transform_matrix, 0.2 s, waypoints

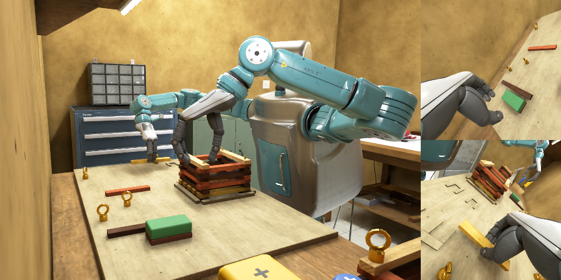R 584 -200 57, 0 -1 -100, -3 100 -1, 17, tips 15 30 124, 21 62 125, 4 62 125. L 588 380 197, 0 0 -100, -97 24 0, 36, tips 15 -22 124, 21 -73 125, 4 -72 126. Base. Camera 788 960 338, -35 -92 -18, -93 36 1
right matrix: -1.000 -0.028 -0.003 0.584 -0.028 1.000 -0.005 -0.200 0.003 -0.005 -1.000 0.057; gripper: 0.017; thumb: 0.015 0.030 0.124; index: 0.021 0.062 0.125; middle: 0.004 0.062 0.125
left matrix: -0.239 -0.971 0.001 0.588 -0.971 0.239 0.001 0.380 -0.002 -0.001 -1.000 0.197; gripper: 0.036; thumb: 0.015 -0.022 0.124; index: 0.021 -0.073 0.125; middle: 0.004 -0.072 0.126
base: 0.000 0.000 0.000

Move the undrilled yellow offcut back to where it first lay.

right matrix: -0.950 -0.311 -0.001 0.575 -0.311 0.950 -0.006 -0.173 0.003 -0.005 -1.000 0.058; gripper: 0.002; thumb: 0.016 0.043 0.120; index: 0.020 0.053 0.122; middle: 0.004 0.056 0.123
left matrix: -0.239 -0.971 0.002 0.588 -0.971 0.239 0.001 0.380 -0.001 -0.001 -1.000 0.197; index: 0.021 -0.072 0.125
